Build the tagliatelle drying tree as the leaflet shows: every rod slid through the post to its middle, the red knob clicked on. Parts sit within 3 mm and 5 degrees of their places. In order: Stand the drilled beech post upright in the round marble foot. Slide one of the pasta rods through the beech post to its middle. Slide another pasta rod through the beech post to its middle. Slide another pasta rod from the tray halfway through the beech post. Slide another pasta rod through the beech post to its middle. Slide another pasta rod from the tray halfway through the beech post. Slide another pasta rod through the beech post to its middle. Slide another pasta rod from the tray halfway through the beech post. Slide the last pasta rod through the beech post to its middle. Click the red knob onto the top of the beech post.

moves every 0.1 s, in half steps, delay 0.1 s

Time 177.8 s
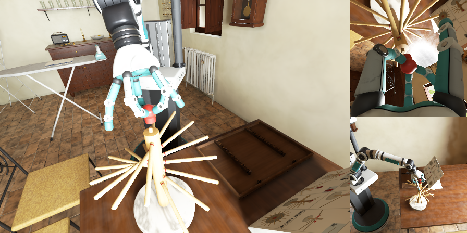C533 R484552332520590461540456419029t500477632i593470644m513518632r487517632l411471645e458484457

hold
hold
hold
hold
R499502503
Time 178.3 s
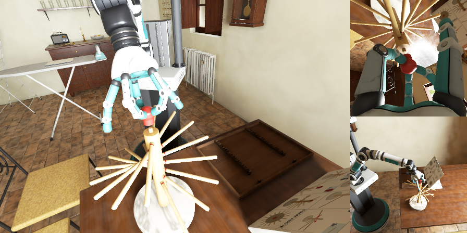C533 R484552332520590461540456419029t500477632i593470644m513518632r487517632l411471645e458484457

R499506503501500502500
R499508503
R499508503501502502500
R498508504
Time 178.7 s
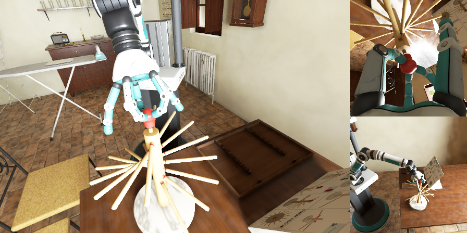C533 R484554332518591462540458419029t500477632i593470644m513518632r487517632l411471645e458484456

R499508503
R498508501
R498510504
R498510504
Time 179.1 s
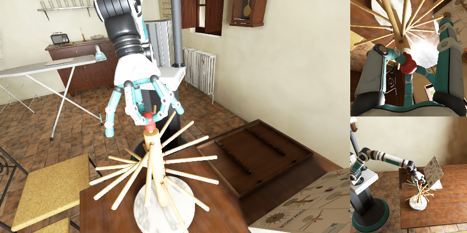C533 R484556332518591462540457419029t500478632i593470644m513518632r487518632l411471645e458484456

R498512504
R498516501t500515488m491489492r509489492
R498522501
R499498503
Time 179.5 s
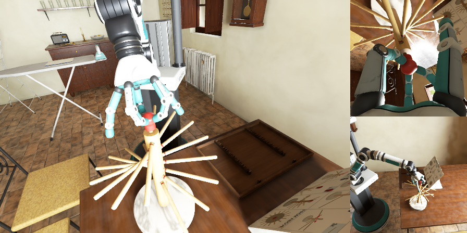C533 R484556331518590461540457419029t500479630i593470644m513520632r487519632l411471645e458485456

Rt500513491m491486491r510487491
R498494501
hold
hold
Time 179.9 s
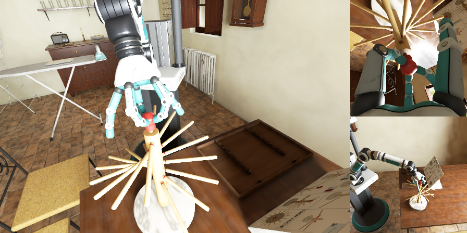C533 R484556331518591462540458419028t500478630i593470644m513519632r487518632l411471645e458485456

hold
R498490504t500512492m492489492r509489492l500500501
R498482504t500509494m493492494r507491494l501500501
R499480503
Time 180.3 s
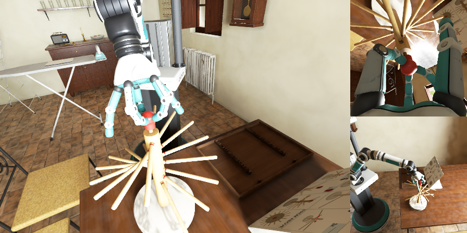C533 R484554332518591462540458419029t500478631i593470644m513519632r487518633l411471645e458484456

R499482503l501500500
hold
hold
hold
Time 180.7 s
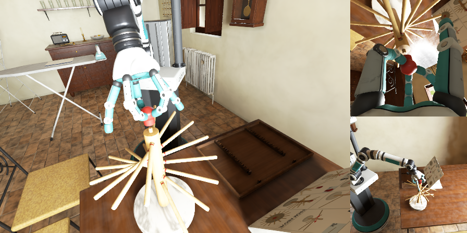C533 R484553332518591462540458419029t500478631i593470644m512519632r487518633l412471645e458484456

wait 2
R497498502
R497504502501500502500
R498508504t500509495m494491494r508491493l499500500
R499508503501498502500
R499508503
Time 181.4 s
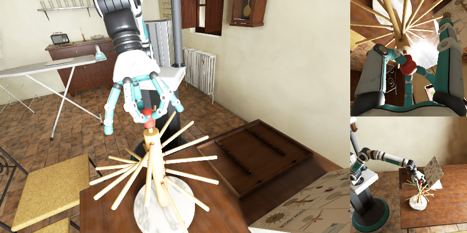C533 R484554332517591463541459418029t500478631i593470644m513519632r487518633l411471645e458485456

R498508504
R498508504
R497508502
R497510502
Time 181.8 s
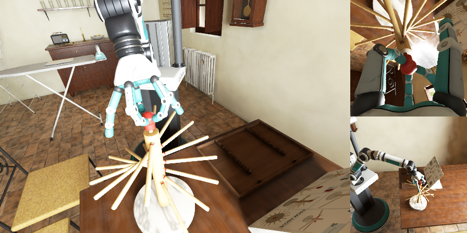C533 R484556332517591463541459419029t500478631i593470644m513518632r487518633l411471645e458485455

R499510503
R499508503
R499508503
R498508504
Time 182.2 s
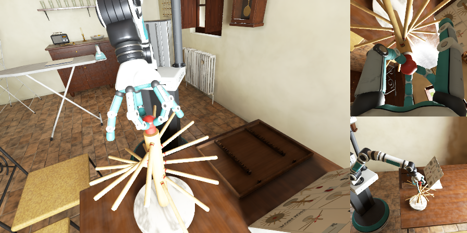C533 R484559332517591463541459419029t500478631i593470644m513519632r487518633l411471645e458485455

R498508504
R498510504t500510494i501500499m492490492r509489491
R498508501501500502500t500512493m491489490r510488489
R498508501t500513493i500500499m490487490r510486488
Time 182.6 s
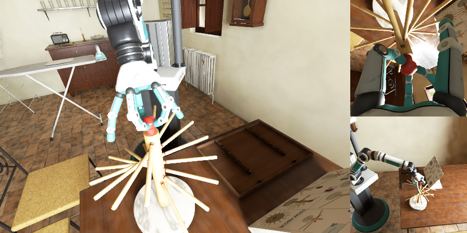C533 R484559332517591463541459419029t500478630i593470644m513519632r488519633l411471645e458485455

Ri498500501
R499498503i497501501
Ri496501502
hold
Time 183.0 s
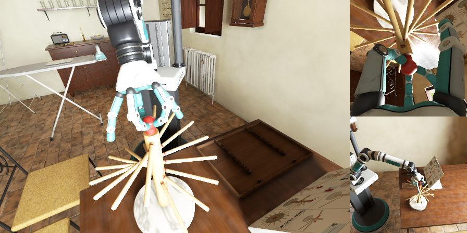C533 R484559332516592464541460418029t500478631i591470644m513519632r487518633l411471645e459486454

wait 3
Rt500510495m492490492r508490491
Rt500503499m497496498r503496498
Rt500499500m500500501r500500501
Rm500501500r500501500
Rm500501499r500501499
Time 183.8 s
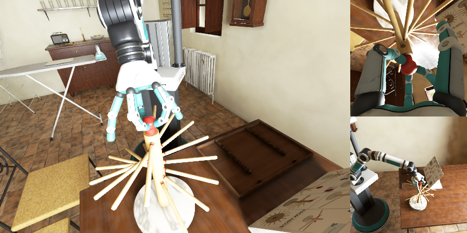C533 R484559332516592463541460418030t500477631i589471645m513519633r487519633l411471645e459486455

Rt500499500m500501499r500501499
Rt500497499m502502499r498502499
Rt500492501i508497496m505506500r495506500l492497496
Rt500491503i513496492m506507501r494507501l487496492
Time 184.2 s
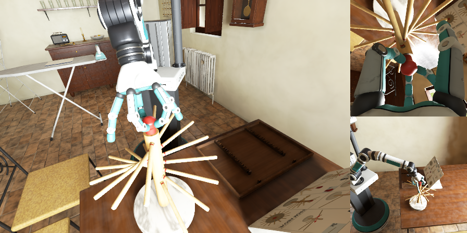C533 R484560332517591463541460418035t500474631i589471645m514521632r486521633l410471645e459486455

Rt500494503i513496492m504505502l484495489
Ri513496491l485495489
Ri511497492m501500501
R498496504t500499502i509497493m501501502r499501502l494498495
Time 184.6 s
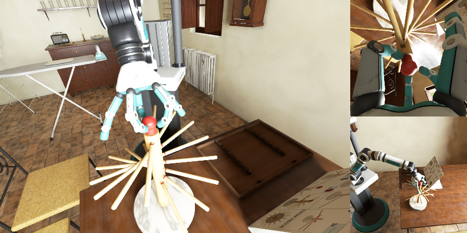C533 R484560332517591463541460418050t500467634i605466636m519527634r481527634l393465634e459485455

R495486508t500495506i506498495m503504506r497504506l496499497
R495474510
R493464514l498499498
R492458517
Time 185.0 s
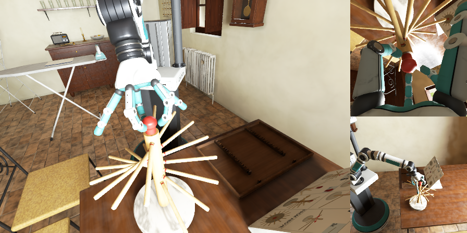C533 R483556333517591463541459418059t500463639i612464630m522531639r478531639l387464629e458484457

R488458522
R485462529
R479468545
R472474559l497499498
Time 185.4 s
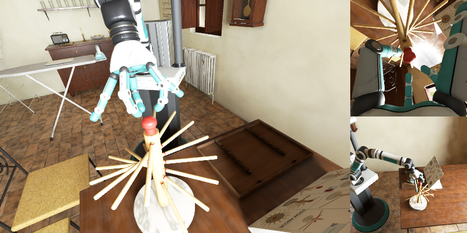C533 R481548338517591463541459419060t500462640i613463630m522531640r478531640l391464632e456479464

R464478573
R459480584l497499497
R457482585
R460484581
